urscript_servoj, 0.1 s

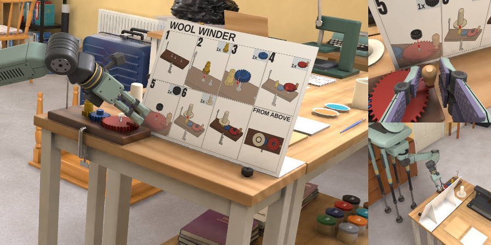R joints -68 82 71 134 119 69 -44, 746 -45 75, 74 -30 -60, -37 -93 0, 28. Torso joints 582. Base. Camera -335 -820 467, 82 48 -29, 53 -84 10
servoj([-1.1906, 1.4236, 1.2435, 2.3308, 2.0775, 1.2125, -0.7604])
rq_move(196)
set_torso([0.582])
set_base([0.000, 0.000, 0.0000])

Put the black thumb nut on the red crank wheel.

servoj([-1.1853, 1.4693, 1.1731, 2.3219, 1.9878, 1.2433, -0.7493])
rq_move(115)
set_base([0.000, 0.000, -0.0001])
